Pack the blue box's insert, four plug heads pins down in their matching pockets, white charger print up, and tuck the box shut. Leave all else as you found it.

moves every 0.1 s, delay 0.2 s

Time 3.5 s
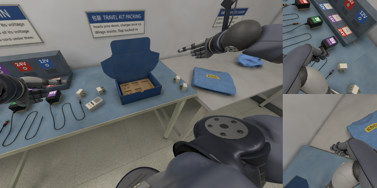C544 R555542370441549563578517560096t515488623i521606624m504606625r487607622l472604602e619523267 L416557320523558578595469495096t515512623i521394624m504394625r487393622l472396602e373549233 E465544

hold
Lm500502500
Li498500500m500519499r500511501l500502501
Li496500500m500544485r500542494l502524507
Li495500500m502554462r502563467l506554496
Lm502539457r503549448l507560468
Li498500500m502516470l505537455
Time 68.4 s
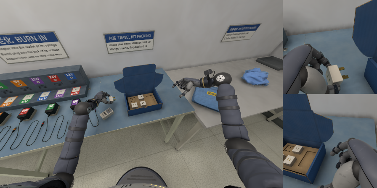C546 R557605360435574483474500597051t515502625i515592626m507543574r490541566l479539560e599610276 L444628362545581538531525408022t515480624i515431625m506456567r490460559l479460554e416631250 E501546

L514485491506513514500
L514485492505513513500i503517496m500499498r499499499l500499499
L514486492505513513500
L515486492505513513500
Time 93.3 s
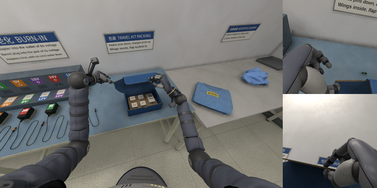C546 R513593372414518548494403525000t514538623i521556626m507545562r490544555l478542551e564628270 L450592371558571541557500418023t515479624i515427625m507456574r490460566l478461559e426622281 E501546

Rt500484501i497517499m500499506r500496506l500499503
Ri496513500m499500507r500497510l501498505
Rm499500506r500498506l500500503
Ri498501500m500500505r500499507l500500503
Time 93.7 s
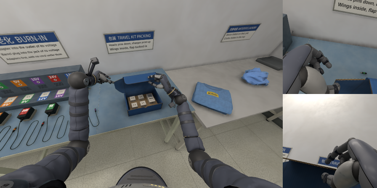C546 R513593372414518548493403525018t514524624i519570626m507544568r490541560l478540554e564628270 L450592371558571541557500418023t515479624i515427625m507456574r490460566l478461559e426622281 E501546

Ri498500499r500500507l500500502
Ri498499499m500500502
Ri499497499r499500504l500500501
R501500500r499500503l500500501
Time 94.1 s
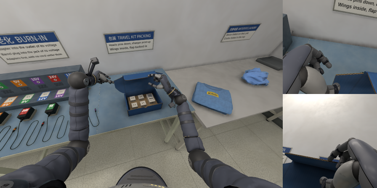C546 R513593372414518548493403525025t514521624i515576626m506544573r490540570l478540558e564628270 L450592371558571541557500418023t515479624i515427625m507456574r490460566l478461559e426622281 E501546

R510496493i500495499e514501495
R519492487499500500500i500495500r500500499e524502489
R523490485494502499500i500495500l501499501
R522491488488503499500r501500497
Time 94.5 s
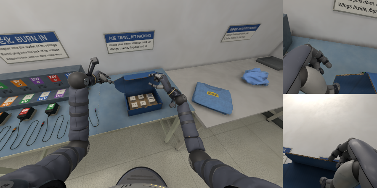C546 R516592370415519549493403525024t514521624i515575625m506544574r489540573l478540559e569628267 L450592371558571540557500418023t515479624i515427625m507456574r490460566l478461559e427622281 E501546

R521494493484504498500i500496500r501499497
R520497498483505498500r500500498
R519499504482505498500i500498500r500500498
R519501508482505498500r500500498
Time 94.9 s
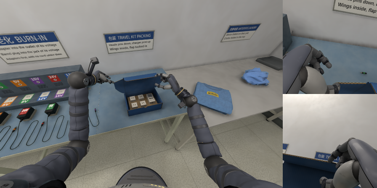C546 R525589366418530548493410543023t514521624i515572626m506544574r490539569l479539560e587624262 L450592371558571540557500418023t515479624i515427625m507456574r490460566l478461559e427622282 E501546

R518501511482506498500r500500498
R516501513482506499500i500501500
R515501516481505499500i500502500r500501499e523470514
R513502519481505499500e504485516
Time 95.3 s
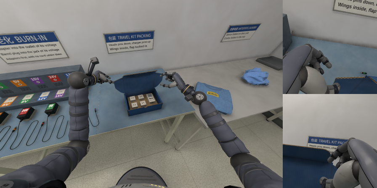C546 R533590369423545545495424565022t514521624i515571626m506544574r490539567l479539560e609608266 L450592371558571540557500418023t515479624i515427625m507456574r490460566l478461559e426622281 E501546

R511502522481506499500r500501499
R509502522481505500500
R508501522481505500500
R507501522481504500500
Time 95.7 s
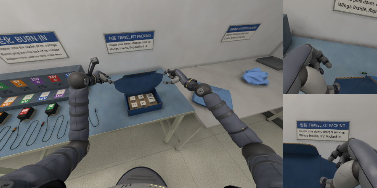C546 R539591377426557537500445584023t514521624i515573626m506544574r490540566l479539560e609603273 L450592371558571541557500418023t515479624i515427625m507456574r490460566l478461559e427622281 E501546

R505500523481504500500
R504501523481503499500
R504501522481503499500
R503500520482503499500
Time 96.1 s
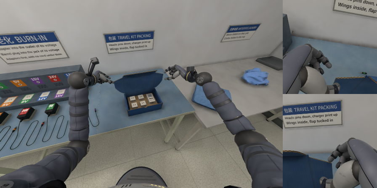C546 R541592387428565523505471596023t514521624i515573626m506544574r490540566l479539560e604597285 L450592371558571541557500418023t515479624i515427625m507456574r490460566l478461559e426622281 E501546

R502500517485503499500
R502500514488503499500
R501500508493502499500
hold
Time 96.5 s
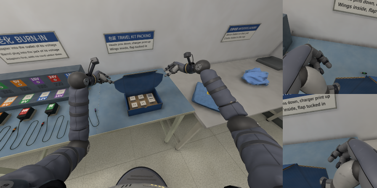C546 R543593394429570509509495600023t514521624i515573626m506544574r490540566l479539560e599589295 L450592371558571541557500418023t515479624i515427625m507456574r490460566l478461559e427622281 E501546

hold
hold
hold
R493508499t501504500i500495500 L506508503t500497500i500503500e495501496
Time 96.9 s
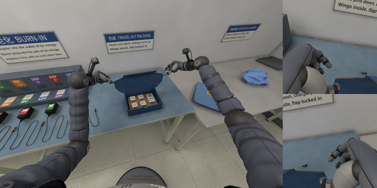C546 R543592395429570507510499600023t514521624i515573626m506544574r490540566l479539560e598588296 L450592371558571540557500418023t515479624i515427625m507456574r490460566l478461559e426622281 E501546

R486515499i500494500 L512516506t500496500i500504500e492502493
R484517498t500504500i500494500 L513518506t500496500e496504493
R487514497t500504500i500494500 L511514504t500496500i500504500
R492509497i500494500 L508508501i500504500
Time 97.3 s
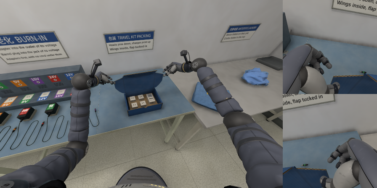C546 R539597395430571507510499600018t515524624i515569626m506544574r490540566l479539560e596591295 L453597373558571540557500418018t515477624i515430625m507456574r490460566l478461559e425623279 E501546

Rt500503500i500494500 Lt500497500i500504500
Rt500504500i501494500 Lt500497500i500504500
Rt500504500i501494500 Lt500497500i500504500
Rt500504500i501494500 Lt500497500i501504500
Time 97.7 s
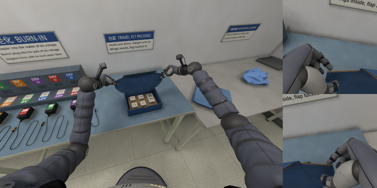C546 R536600394429571508510499600010t515528624i515562626m506544574r490540566l479539560e596592295 L456600374558571541557500418013t515473624i515434625m507456574r490460566l478461559e426623279 E501546

Rt500504500i501494500 Lt500497500i501504500
Rt500504500i501494499 Lt500497500i501504500
Rt500504500i500495499 Lt500497500i500504500
Rt500504500 Lt500497500i500504500
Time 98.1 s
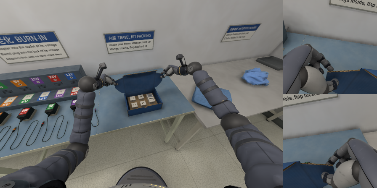C546 R536600394429571508510499600002t515533624i517554626m506544574r490540566l479539560e596592295 L456600374558571540557500418007t515469624i516439625m507456574r490460566l478461559e426623279 E501546

Rt500504500i500499500 Lt500497500i500504500
Rt500502499i500497499 Lt499497500i500504500
Rt501508497i502491496m500500498r500500498l500501498 Lt499497500i500504500
Rt501514495i503484493m500500497r500500497l500500497 Lt500496500i501504500
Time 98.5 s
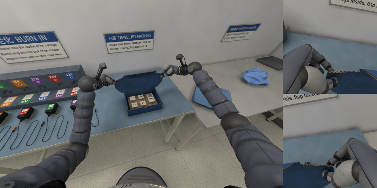C546 R536599394429570508510499600000t515536625i517552626m506544574r490540566l479539560e596592295 L456599374558571540557500418001t515466624i516444625m507456574r490460566l478461559e426623279 E501546

R500500496499504500500t502516494i503484493m500500497r500500497l501500497 L501500497500497500500t500496500i500504500
R501500490499510500500m500500497r500500497l501500497 L504500491500490500500t500498499i500503499e506504495
R501500484500515500500m500500497r500500497 L508500486500485500500t501492497i502509496m500500498r500500498l501500499e503504495
R499500481500518500500m500500497r500500497l500500498 L511499484500482500500t502487495i503514493m500500497r500500497l501499497e498501498
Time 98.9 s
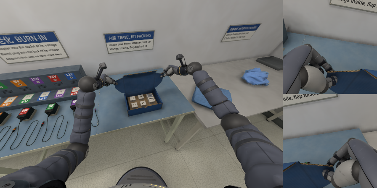C546 R537600393430571510514500599000t515538624i517550625m506544571r490540563l479539557e597593293 L456600373557571542560500420000t515463624i516447626m507456574r490460566l478461559e427624277 E501546

R495500480500519500500i503484493m500500497r500500497l500500498 L512500485500481500500t503486495i503515493m500500497e498498503
R492500481500518500500 L514500487500481500500i502516493m500500497r500500497l501500497e504496507
R488500482500518500500t506511497m500500497r500501497l500501498 L518500489500482500500t506489496m500500497r500500497l500500498e514497510
R483500481500518500500 L523500491500482500500t507492497i499517492m500500497l500500498e526498511
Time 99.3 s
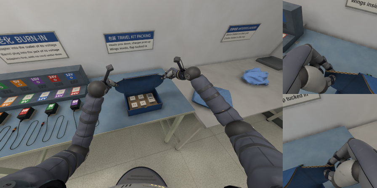C546 R537600387435571528540499592000t512540622i517551625m506544567r490540559l479539554e599599287 L459600367543571556579500439000t512458622i519448625m507456571r490460563l479460556e427624278 E501546

R478501480500518501500t509509498m500500497 L527501493500482500500t508494498m500500497r500500497l500500498e534498511
R474502482500517501500m500501498r499501499l500501499 L529501495501483500500t509495499i498518492m500500497l500499498e537496511
R478504482502514501500 L528504494503487500500
R486509479505508502500t511508497r500501499l500501499 L522508488506492501500t510495498i499516492m500500497r500499498l500499498
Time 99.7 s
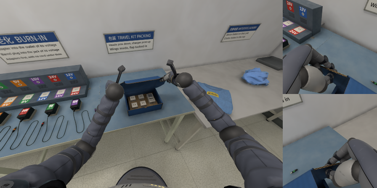C546 R533600381444570543560499580000t510542622i517552626m506544565r491541557l479540552e594603287 L466600364528571565592501460000t511455621i522449625m507456568r490460560l479460554e435623281 E501546

R491513477507503503500 L516513483508497501500t512494498i501517492
R493516476508500503500t507509496r500502499e508517475 L514516480508500502500t507492497m500499498l500499499
R494520477508500502500e508516474 L513519481507500503500r499499499l500499499
R493522479508500501500e505515474 L512521483508499504500i493512495m500499499
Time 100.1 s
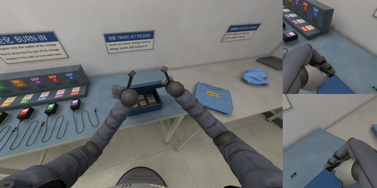C546 R530603373448564557572495569000t510544622i517553626m506545564r490542556l478541551e593611279 L472603358518564575596504473000t512453621i524449625m507456564r491459557l478459551e440627275 E501546

R493525481507500500500 L511523486508498505500
R493527483507501500500 L510525488507498505500i496514494r500498499
R493527486508502500500 L509528490506498505500t510495499i502515494e494505485
R493528488508501501500 L509530491505497505500e496504488
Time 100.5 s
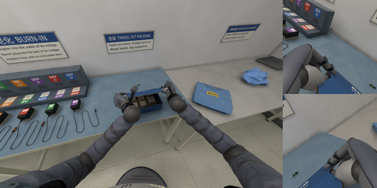C546 R532610366445553564571489570000t506545620i517550625m506545563r490543556l478542551e598616267 L475609352519552583596510473000t504452619i517451625m507455563r490458556l478458551e434631265 E501546

R492530490507502500500 L508532493505497505500
R492531492505502500500 L508533495504497504500
R491527494502501500500 L507529498500497503500
R490518498499502500500
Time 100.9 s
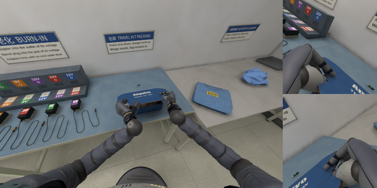C546 R533618362444541572571481567000t502547619i518550625m506545563r490543556l478542551e598621256 L476618348516539590595518475000t501450618i517452625m507455563r490457556l478458551e428632259 E501546

Rt513498504 L506510503
Rt512492506i500494498r500500501 L506507503496499500500t514498502i502513494
Rt513489507i500498500m500499502r500499502l501499502 Lt514501504i502507497
Rm500498504r500498503l501499503 L505506504t513507505i500502499m500502502r500501502l501501501
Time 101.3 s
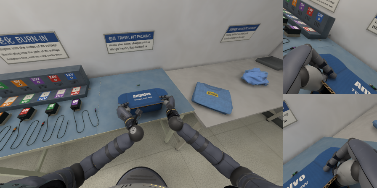C546 R533622361444538573572479566000t502554616i518546624m506546563r490543556l478542551e597622254 L476622347514538591595520477000t502446616i518456623m507454562r490457556l478458551e428633258 E501546

R490506502497501499500t512487506i499502500l500500502 Lt510510506i497496501m500502504r500502503l501501503
R490506501t510476507i498517503m500500504r500499504l500500503 Lt509511506i496495502m500503506r500502505l501502505
Rt508464507i496534503m500499505r500500504l500499503 Lt512503503i499504498
Rt508460508i497537503m500499505r500499503l500499503 Lt513500502i500505498m500502504r500500501l500500501
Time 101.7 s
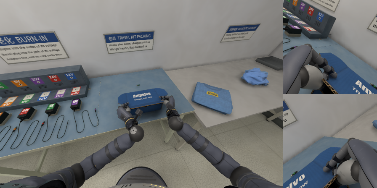C546 R532622361444539573572479566000t502553617i518544623m506545564r490541559l478541554e597622254 L476622347514538591595520477000t503447618i519455623m507454564r490458558l479459553e428633258 E501546

Rt510455507i497538500m500500504r500500502 Lt514503503i500503499
Rt513449505i496535497m500500503r500500502l500500502 L505505505
Rt516444503i496530496m500500504r500500502
Rt520441501i496523497m500500505r500500502
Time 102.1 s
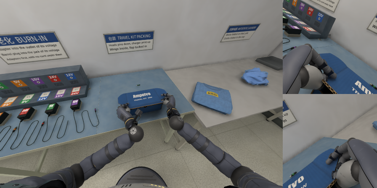C546 R534622362444539573572478566000t501544618i518573625m506544570r490541563l478540557e598621254 L476623346514538591595521477000t501448619i518457623m507455564r490459560l478460555e427633257 E501546

Rt523443500m500500505l501500501
Rt525447498i495509499r500499501
Rt523458501i495500501m500500501l501499501
Rt515471502i497490502m500500498
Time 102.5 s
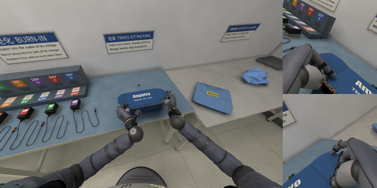C546 R535622362445540573571476566020t502534622i518593623m506544576r490541565l479540559e599621254 L475623346514538591595521477000t501447618i518456623m506455564r490459560l478460555e426633257 E501546

R481506489t512481502i498481501m500499497r500500498l500500498
R489500481t512491501i499471499m500499497r500500497e500502492
R498491473496500500500t511483503i498481499m500500497r500500497l501500497
R507482468496498493500t511479505i498494500m500500497r500500497l501501498
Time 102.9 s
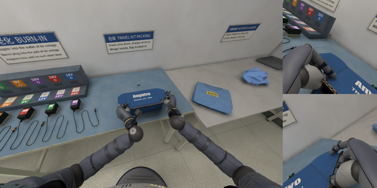C546 R535622360445540573571477566010t504540620i519585625m506543574r490540565l479539558e601620252 L476622346514538591595520477000t501447618i518457623m506455564r490459560l478460555e427633257 E501546

R508473471496497487500t512480504i498504501m500500497r500500497l501500498 Lt514503503i501504498
R500467478496496483500t505487502i498504501m500500502r500500502l500500502e519480513 L508507504
R489465486496494482500t506483501i499510501l500500502e507485527
R480466494496493482500t507486500m500500503l500500502e494491538 Lt513504503i499502499
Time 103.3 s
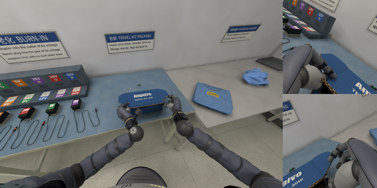C546 R538613348448551569565471570025t511519624i516575625m506543571r491540561l479540555e611613252 L476622347514538591595520477000t502448619i519457623m507455565r490459560l478460555e429633258 E501546

R472468499495492483500t508490500i500506500r500500502l500500502e482495547
R468471503495491483500t505497500e474495553
R466474505495491483500t499503500e469492555 L506507505
R465476506495490484500t497505501e465487554
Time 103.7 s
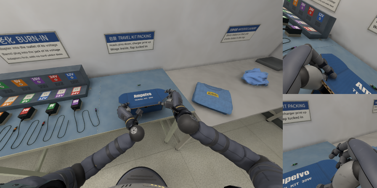C546 R528599344456566561548460578045t518504624i515583626m506543574r491540565l479539558e605610270 L477622347514538591595520477000t501448618i518457623m507455565r490459560l478460555e429633258 E501546

R463477507494489485500e463482551
R462479507494489485500t499503500e461478548 L506506505
R461481507494489485500e460475543
R460485507494489486500e459474537
